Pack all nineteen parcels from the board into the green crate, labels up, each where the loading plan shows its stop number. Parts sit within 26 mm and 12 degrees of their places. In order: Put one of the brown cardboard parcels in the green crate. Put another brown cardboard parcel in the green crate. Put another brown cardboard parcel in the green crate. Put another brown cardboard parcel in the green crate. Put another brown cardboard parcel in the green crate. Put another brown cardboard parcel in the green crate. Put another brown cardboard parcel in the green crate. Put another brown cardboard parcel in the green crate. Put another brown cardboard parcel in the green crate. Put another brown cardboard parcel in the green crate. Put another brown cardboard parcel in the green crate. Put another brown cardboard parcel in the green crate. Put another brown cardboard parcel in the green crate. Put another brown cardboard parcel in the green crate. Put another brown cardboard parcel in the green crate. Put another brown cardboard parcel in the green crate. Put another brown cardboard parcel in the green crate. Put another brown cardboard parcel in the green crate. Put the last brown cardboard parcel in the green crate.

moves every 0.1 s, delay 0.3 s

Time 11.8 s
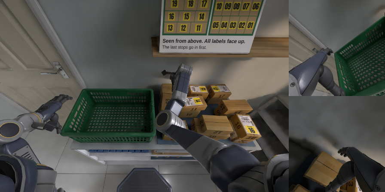C550 R550638397500600500508500600096t515482621i521611621m504611622r487612618l472610599e524601300 L402616320500597525500525403096t515537606i521370607m504370608r487369604l469375583e423629235 E500550

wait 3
R501506498
R502514497
R502518497e501503498
R501518498500500500500
R500514499
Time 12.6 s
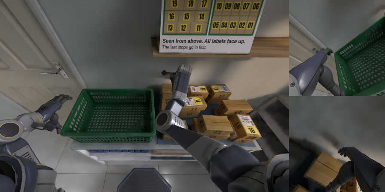C550 R550640397500600500508500600096t515482621i521611621m504611622r487612618l472610599e525602299 L402616320500597525500525403096t515537606i521370607m504370608r487369604l469375583e423629235 E500550

R501510498
R501504498500500500500
Rt501502500
hold
Rt500503500i500496502m500496502r500497502l500493505
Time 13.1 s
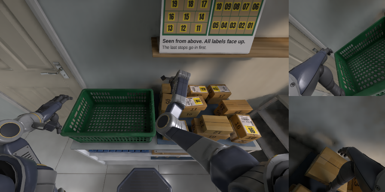C550 R550648397500600500508500600096t515481620i521611621m504611622r487612618l472610599e525604298 L402616320500597525500525403096t515537606i521370607m504370608r487369604l469375583e423629235 E500550

Rt500501500i500495503m500495503r500496503l500492505
Rt500499500r500496503
Ri500495502m500495501r500495501
Ri500499500m500494500r500494500
R501500499r500495500
Rm500495500r500494500l500504498
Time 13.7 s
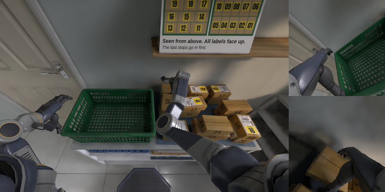C550 R550648397500600500508500600096t515483620i521608623m504607625r488608621l472602604e525604298 L402616320500597525500525403096t515537606i521370607m504370608r487369604l469375583e423629235 E500550

Rt500503501m500499500r500497500
Rt500512504i500496502m500497501
Rt500522505i500491503m500495501r500497501l500499500
Rt500527505i500487503m500492501r500495501l500498501
Rm500491500l500499500
Rl500502499
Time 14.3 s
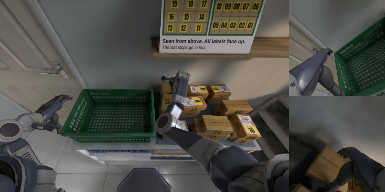C550 R550648397500600500508500600096t515484621i521606624m504602625r487601621l472605602e525604298 L402616320500597525500525403096t515537606i521370607m504370608r487369604l469375583e423629235 E500550

Rt499523503m500489500r501493501
Rl500502499
R501498500t498522503 L502499500500500499500t500496504i500504504m500504504r500504504l501504505
R501488499503500500500 L510499503499501494500t500489509i500512510m500512510r500512510l503510511e497501506
R500474499505500500500t496520503i500488503m501487501l500499500 L519499506498502489500t500488509r500512510l502510511e498502511
R500458497510500500500 L525498507498502485500t500490507i500508506r500506504l501504504e502502514
